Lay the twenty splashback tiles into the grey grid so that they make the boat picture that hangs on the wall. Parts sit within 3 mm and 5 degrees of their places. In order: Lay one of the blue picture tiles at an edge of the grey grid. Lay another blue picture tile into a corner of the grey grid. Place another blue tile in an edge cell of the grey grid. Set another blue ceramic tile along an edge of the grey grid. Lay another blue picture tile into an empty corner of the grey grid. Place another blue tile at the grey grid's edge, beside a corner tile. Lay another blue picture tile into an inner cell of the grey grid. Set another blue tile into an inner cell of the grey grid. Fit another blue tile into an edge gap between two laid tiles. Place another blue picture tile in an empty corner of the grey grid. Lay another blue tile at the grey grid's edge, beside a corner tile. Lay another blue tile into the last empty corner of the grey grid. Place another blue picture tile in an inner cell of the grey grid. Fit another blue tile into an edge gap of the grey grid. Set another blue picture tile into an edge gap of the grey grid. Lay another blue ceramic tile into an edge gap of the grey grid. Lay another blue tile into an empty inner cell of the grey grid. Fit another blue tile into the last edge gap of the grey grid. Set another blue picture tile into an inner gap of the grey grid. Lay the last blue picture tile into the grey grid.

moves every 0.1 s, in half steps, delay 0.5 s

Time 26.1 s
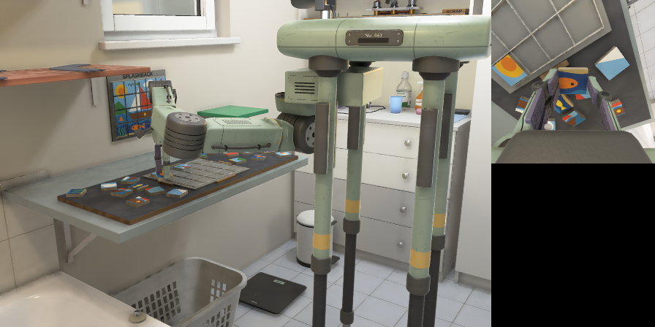C515 R436603612499600500536500407046e464558528

R542514521502542499500e487514520
R522512512500522500500
R508508505500508500500
hold
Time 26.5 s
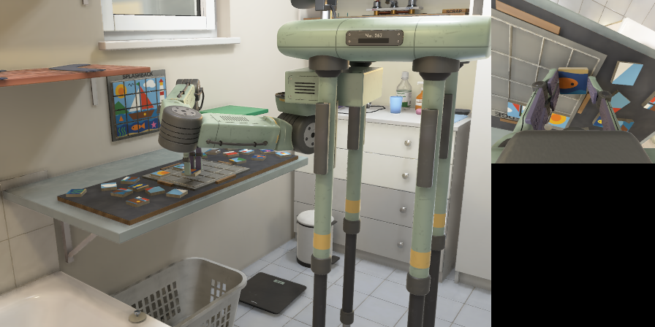C515 R458604623499600499462499407046e461555533

hold
hold
R502508499
R503514498500502500500
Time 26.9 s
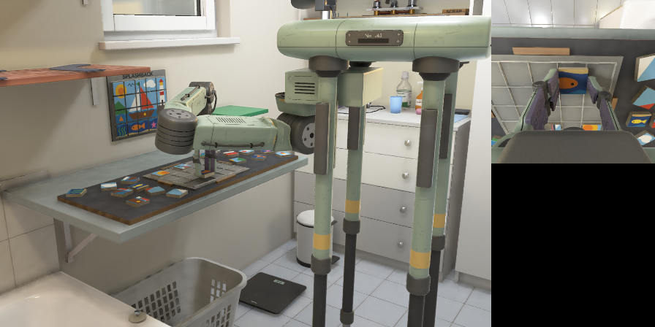C515 R466606627500600500439500421046e458557538

R502516499
R500512500
R500508500
R500504500500500500512
hold
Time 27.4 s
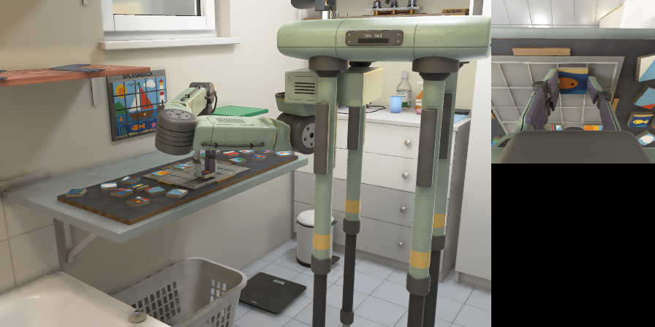C515 R466607627500600500439500421046e458558538

hold
hold
R500498500
R500488500
